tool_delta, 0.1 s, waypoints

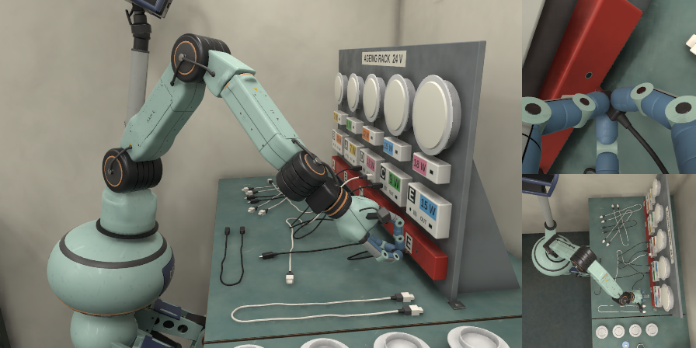R 257 385 724, 75 66 4, -65 76 -4, 6, tips 0 -9 143, 11 4 144, -12 5 144. Base. Camera 1252, -1 29 96, 100 4 0

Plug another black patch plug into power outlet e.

R500496504500500500497t501500500i479497488m522497487 B500500500
